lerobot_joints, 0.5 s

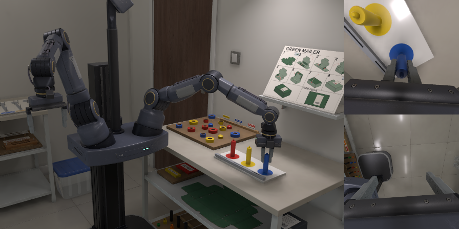R joints 33 -10 3 102 -17 78 -28, 282 -429 326, 0 0 -100, 0 -100 0, 110. L joints 14 60 -29 48 7 66 111, 592 469 76, 0 1 -100, 64 77 0, 23. Torso joints 540. Base. Camera 1526 -768 754, -77 56 -30, 59 81 1
{"right_j1.pos": 32.7, "right_j2.pos": -10.0, "right_j3.pos": 2.5, "right_j4.pos": 102.1, "right_j5.pos": -17.1, "right_j6.pos": 78.1, "right_j7.pos": -28.1, "right_grip.pos": 100, "left_j1.pos": 13.7, "left_j2.pos": 60.0, "left_j3.pos": -29.3, "left_j4.pos": 47.7, "left_j5.pos": 7.5, "left_j6.pos": 66.2, "left_j7.pos": 110.9, "left_grip.pos": 21, "t1.pos": 539.8, "forward.pos": 0.0, "left.pos": 0.0, "turn_left.pos": 0.0}

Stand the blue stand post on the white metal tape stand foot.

{"right_j1.pos": 32.7, "right_j2.pos": -10.0, "right_j3.pos": 2.5, "right_j4.pos": 102.1, "right_j5.pos": -17.1, "right_j6.pos": 78.1, "right_j7.pos": -28.1, "right_grip.pos": 100, "left_j1.pos": 18.2, "left_j2.pos": 58.3, "left_j3.pos": -17.4, "left_j4.pos": 47.8, "left_j5.pos": -3.6, "left_j6.pos": 66.0, "left_j7.pos": 49.9, "left_grip.pos": 16, "t1.pos": 539.7, "forward.pos": -0.1, "left.pos": 0.0, "turn_left.pos": 0.0}
